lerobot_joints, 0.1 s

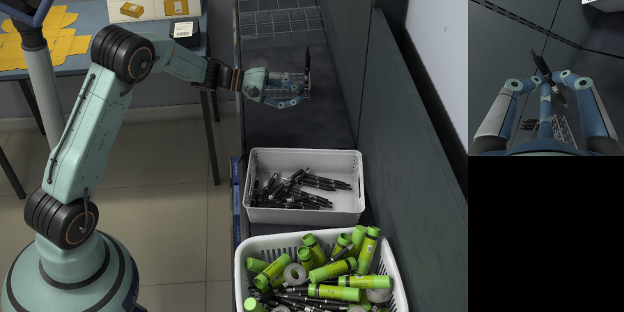R joints -55 33 100 -107 67 -36, 528 389 141, 97 -13 -19, -17 15 -97, 6, tips 0 -8 146, 15 10 147, -7 3 144. Torso joints 293. Base. Camera 436 -744 1012, -6 72 -69, 100 1 -8
{"j1.pos": -54.9, "j2.pos": 33.3, "j3.pos": 99.7, "j4.pos": -106.5, "j5.pos": 67.3, "j6.pos": -36.2, "grip.pos": 4, "thumb_x.pos": 0.0, "thumb_y.pos": -7.9, "thumb_z.pos": 146.0, "index_x.pos": 15.4, "index_y.pos": 9.8, "index_z.pos": 147.3, "middle_x.pos": -6.6, "middle_y.pos": 2.8, "middle_z.pos": 144.3, "t1.pos": 292.6, "forward.pos": 0.0, "left.pos": 0.0, "turn_left.pos": 0.0}

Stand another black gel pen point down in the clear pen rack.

{"j1.pos": -54.1, "j2.pos": 34.4, "j3.pos": 103.9, "j4.pos": -126.7, "j5.pos": 66.2, "j6.pos": -41.1, "grip.pos": 0, "thumb_x.pos": 0.0, "thumb_y.pos": -1.1, "thumb_z.pos": 142.3, "index_x.pos": 4.9, "index_y.pos": 1.4, "index_z.pos": 141.8, "middle_x.pos": -0.1, "middle_y.pos": 1.0, "middle_z.pos": 141.2, "t1.pos": 292.6, "forward.pos": 0.0, "left.pos": 0.1, "turn_left.pos": 0.0}
